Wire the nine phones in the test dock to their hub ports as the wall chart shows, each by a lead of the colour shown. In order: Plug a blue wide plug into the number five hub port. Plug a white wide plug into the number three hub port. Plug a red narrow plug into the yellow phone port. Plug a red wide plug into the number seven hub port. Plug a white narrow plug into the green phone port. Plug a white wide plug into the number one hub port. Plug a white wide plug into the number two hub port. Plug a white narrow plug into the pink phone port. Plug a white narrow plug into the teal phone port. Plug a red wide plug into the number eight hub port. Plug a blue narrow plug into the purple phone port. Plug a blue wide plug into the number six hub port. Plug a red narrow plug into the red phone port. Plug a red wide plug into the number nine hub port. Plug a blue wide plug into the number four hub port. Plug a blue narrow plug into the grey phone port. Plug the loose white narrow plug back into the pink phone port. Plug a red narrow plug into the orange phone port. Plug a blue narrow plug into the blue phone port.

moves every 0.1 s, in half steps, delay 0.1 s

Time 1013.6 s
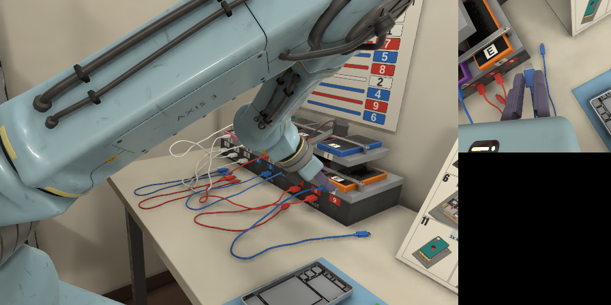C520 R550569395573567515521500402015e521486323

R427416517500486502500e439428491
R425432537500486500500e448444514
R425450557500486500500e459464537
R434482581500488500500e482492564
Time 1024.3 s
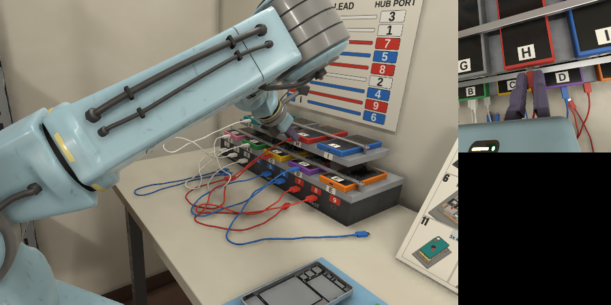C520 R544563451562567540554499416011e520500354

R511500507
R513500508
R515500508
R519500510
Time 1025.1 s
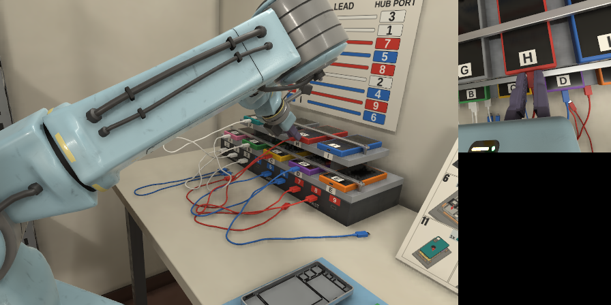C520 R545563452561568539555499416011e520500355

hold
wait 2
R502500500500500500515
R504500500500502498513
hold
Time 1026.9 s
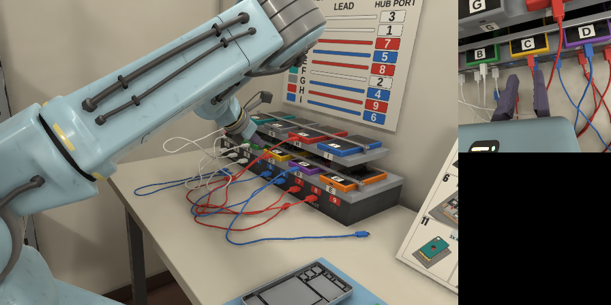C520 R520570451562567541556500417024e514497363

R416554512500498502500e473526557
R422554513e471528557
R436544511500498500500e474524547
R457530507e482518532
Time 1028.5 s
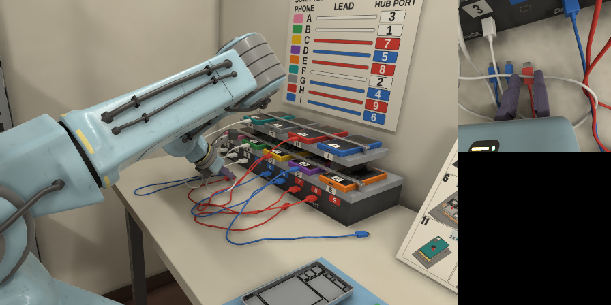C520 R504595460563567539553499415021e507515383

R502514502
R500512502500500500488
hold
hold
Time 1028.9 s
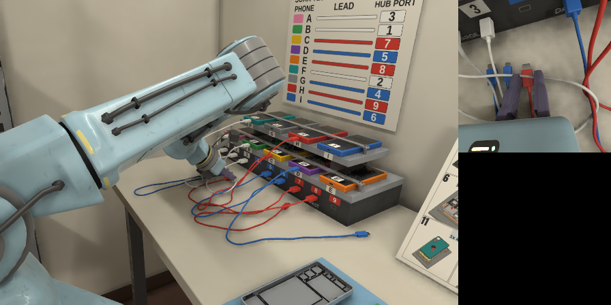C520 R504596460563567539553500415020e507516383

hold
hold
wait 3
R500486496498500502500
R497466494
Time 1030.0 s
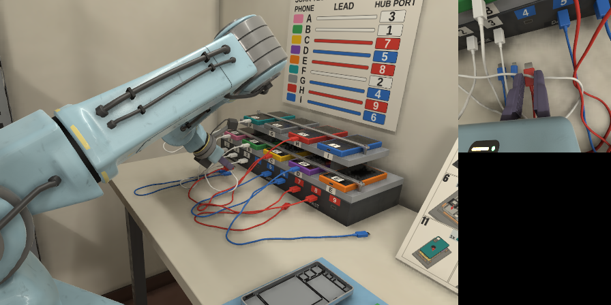C520 R503588458563567539553500415015e507506379

R504432420e506422430
R515448409e511432421
R532472405e520452418
R544496405e530472417
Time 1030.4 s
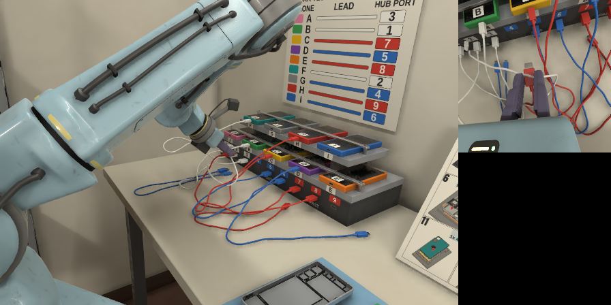C520 R503571441563567540553500415015e508490365

R553516408e538490418
R557524412500498500500e540504420
R562532417e544516419
R570534422e544526419
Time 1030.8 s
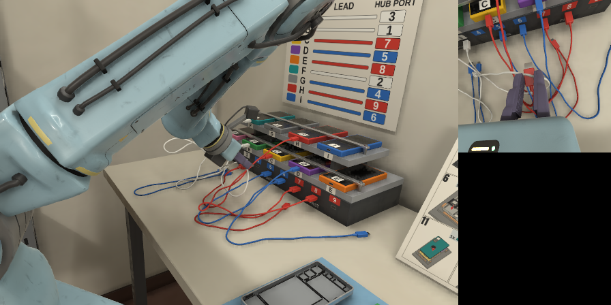C520 R513572421562567540554500416015e515487347

R572534436e542532422
R577534449e537536428
R580532467e531538439
R585530480500500498500e528542449
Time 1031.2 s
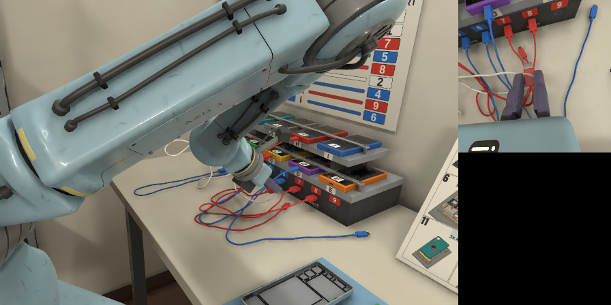C520 R529580407562568540554500416015e524493330

R586528492e525540463
R585528498e519536474
R572524505e516534484
R555518509498500500500
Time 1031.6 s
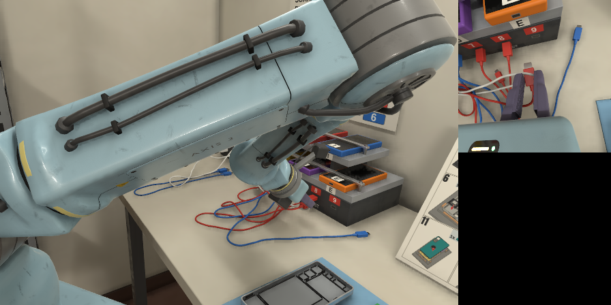C520 R545585404562567540554500416015e529501321

R541514511
R531512514
R519506508
hold
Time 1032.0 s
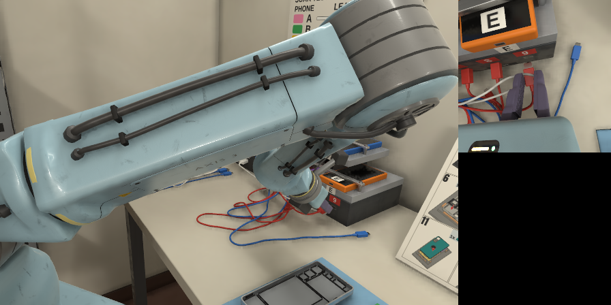C520 R556590407562568540555500416015e531506322

hold
hold
hold
hold
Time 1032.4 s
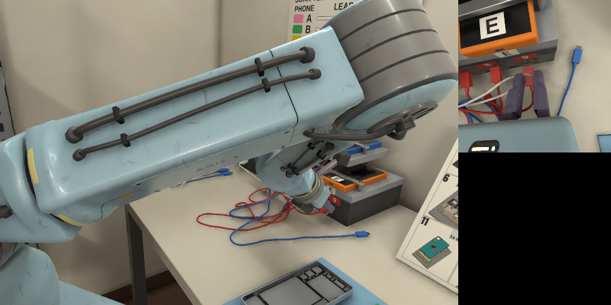C520 R557590407562568540555500416015e531506322

R492498497495490505500
R481496494488480513500
R475496493486474516500
R472496495484472518500
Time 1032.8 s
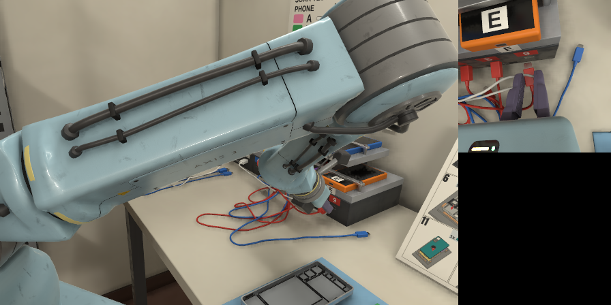C520 R555590407556572542560499420015e530503321

R470494494482474518500e475450509
R470490494480476518500
R474490495480480518500
R479490493480482516500
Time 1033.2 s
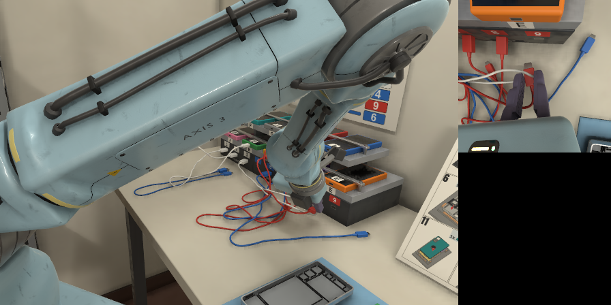C520 R549589405538583541575499434015e525493322

R481488494478484514500e480472520
R481488492478484515500e498496500
R479490491476482517500
R477490489476480517500
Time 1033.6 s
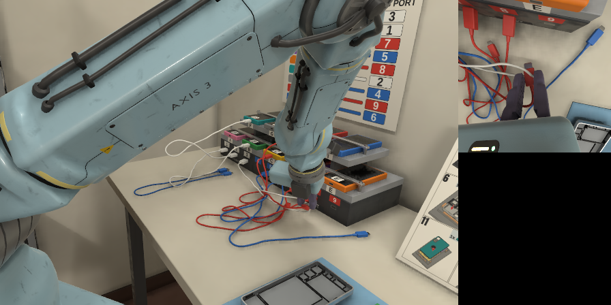C520 R544586403523592531583498444015e521487326

R473488489480482514500
R471482487489490509500
R471476487
R473476487
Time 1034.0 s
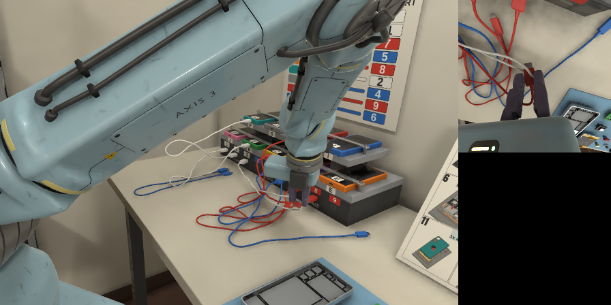C520 R540584401511597520589500454015e521487325

R481482490
R491492495
hold
hold
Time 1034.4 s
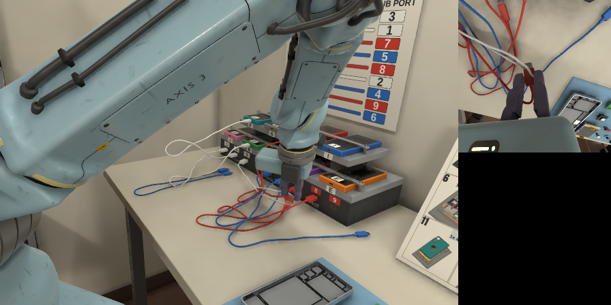C520 R535579399510598520589500454015e519483323

hold
R504510500509502495500
R508520503520504488500
R506522503522504486500
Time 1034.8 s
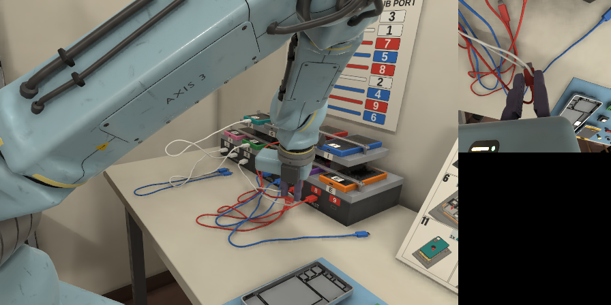C520 R535580399511597522589500454015e518483323

R504520502520502488500
R504520500519502490500e490490513
R502520498517502492500e502502500
R500518500517502492500e520524480
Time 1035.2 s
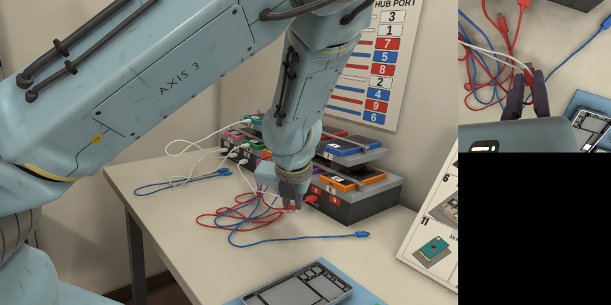C520 R537585400521591536587499451015e517481325

R504518500517502492500e537548458
R506520501519504490500
R506524501522506486500
R506526501526508485500
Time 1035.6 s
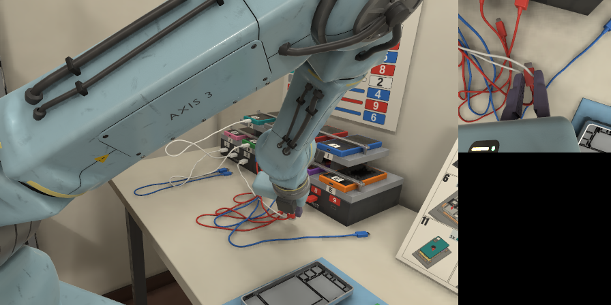C520 R537590400527584546586500449015e523490317

R506526501526508485500
R504522498520506486500
R502518500513502490500
R500514500509500495514
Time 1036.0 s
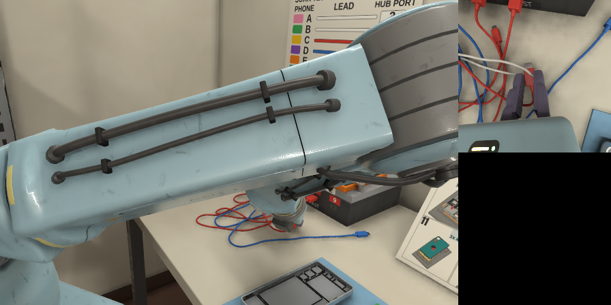C520 R538595400538572558584500445015e533511305

R500508500502500498506
hold
hold
hold
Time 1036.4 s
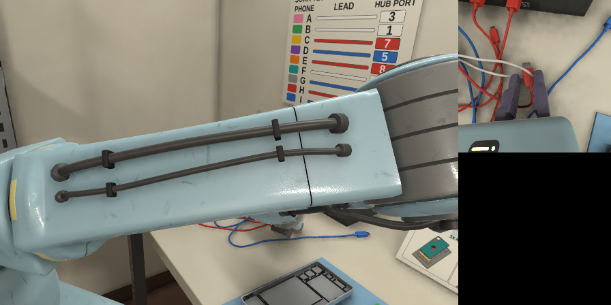C520 R538596400540569561583500445021e534517303

R502500498
R502500496
hold
hold
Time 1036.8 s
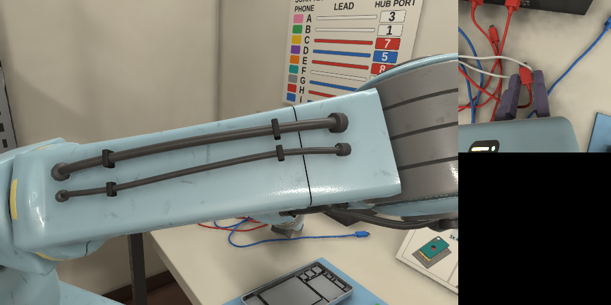C520 R538596400540569560583500445021e534517303

hold
R498500498
R497500496500500500488
hold
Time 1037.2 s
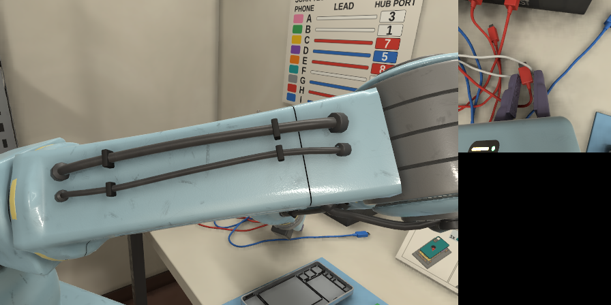C520 R538596399540569560583500445021e534516302

R498500500
hold
hold
hold
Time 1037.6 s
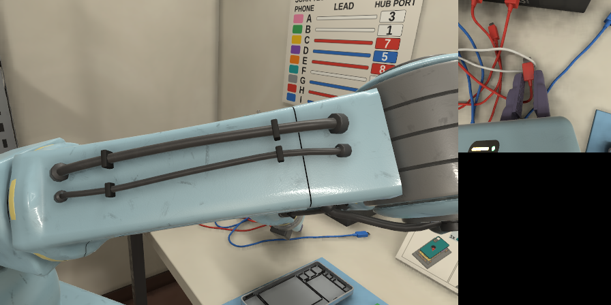C520 R538596399540569560583500445015e534517302

R497500496
R491498489
R488494482
R486492478
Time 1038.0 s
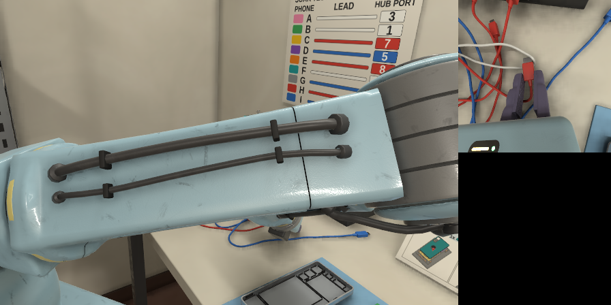C520 R536596397540569560583500445015e534516301

R487490476
R488486480
R491480487
R495476491
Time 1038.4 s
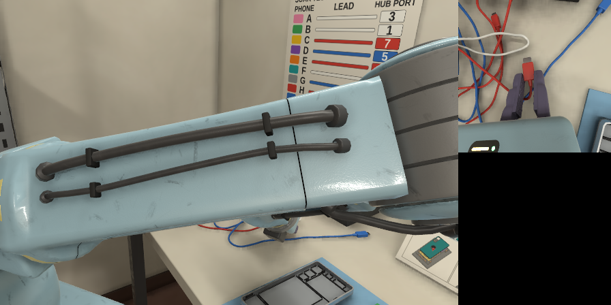C520 R534593393540569560583500445015e533514297

R497482496
hold
hold
hold
R517490508502510500500
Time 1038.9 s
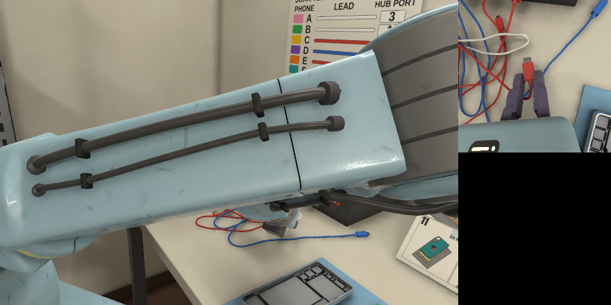C520 R533590392540569560583500445015e531510296

R536482518504522498500
R547490526502528498500
R551504526500534498500
R549514526500534500500e512522554
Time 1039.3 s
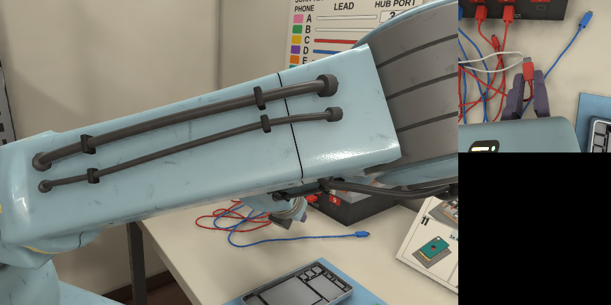C520 R540588395548568556575500434015e532509301

R542518523500530500500
R528522515500518500500
R515526510
R508526503
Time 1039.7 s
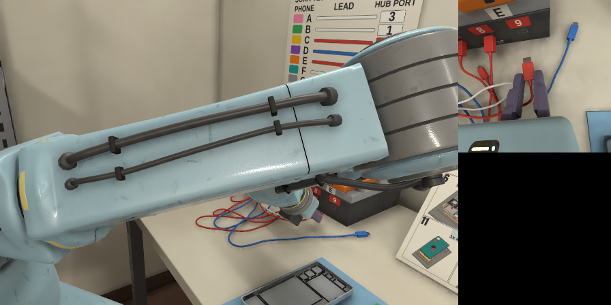C520 R548592400559568544560500420015e534513311

R502522502500500500515
R500512500500500500505
R500504500
hold
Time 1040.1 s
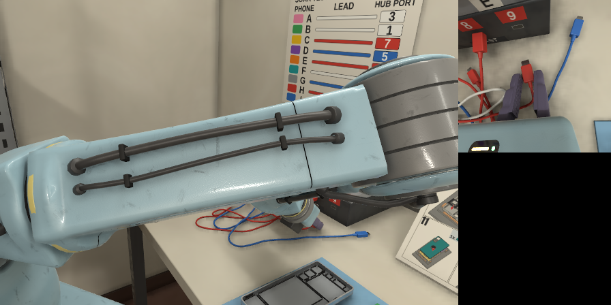C520 R549596401559568544560500420023e535517312

hold
R504502500
R506502501
hold
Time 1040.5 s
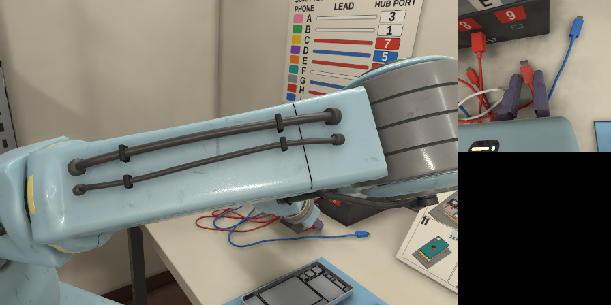C520 R550597401559568544560500420020e535518312

hold
hold
hold
R504502502
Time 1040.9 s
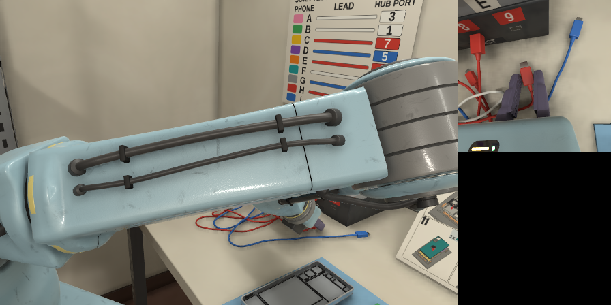C520 R550597401559568544560500420020e535518312

R504502502500500500489
R502502504
hold
hold
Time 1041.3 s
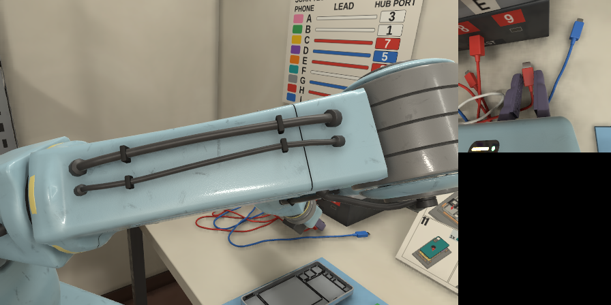C520 R551597402559568544560500420017e535518312

hold
hold
hold
R502486502
R505470505
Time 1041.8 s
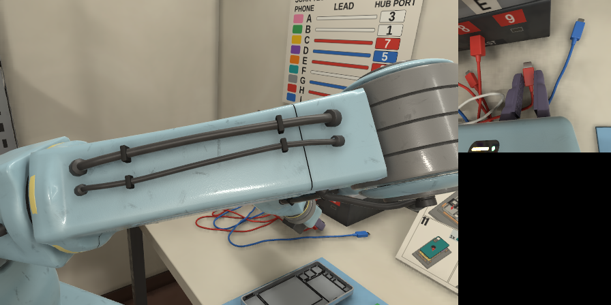C520 R551597402559568544560500420016e535518312

R512468514500506500500
R517478522500512500500e497488526
R521488525500510500500
R520494519500506498500
